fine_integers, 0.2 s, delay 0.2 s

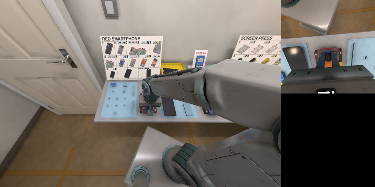R 231 246 39, 0 0 -100, -44 90 0, 19. Base. Head 26 55. Camera -11 182 552, 52 25 -82, 44 -90 0
23059,24617,3940,7068,-30608,23,1884,0,0,0,4517,9586

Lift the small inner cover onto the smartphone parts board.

23047,24639,5067,7075,-30610,9,3,-16,1,0,4508,9582
